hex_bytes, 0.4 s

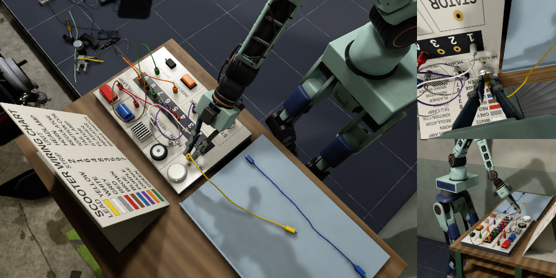R -40 841 336, -45 78 -45, 74 3 -67, 13. Base. Camera 945, 1 91 41, 100 -1 0

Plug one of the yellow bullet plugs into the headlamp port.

8767F58A27E67E5857FFD800800800
